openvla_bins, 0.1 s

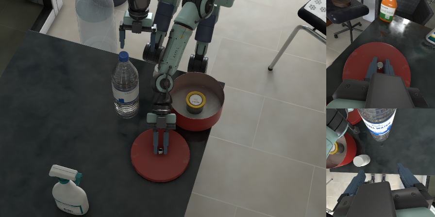R -89 -220 1822, -6 75 66, -99 -10 3, 94. L -9 139 1753, -3 100 7, -100 -3 -1, 22. Camera 1602, 3 -53 -85

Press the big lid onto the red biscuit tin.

128 128 128 128 128 128 255 128 128 128 128 128 128 0
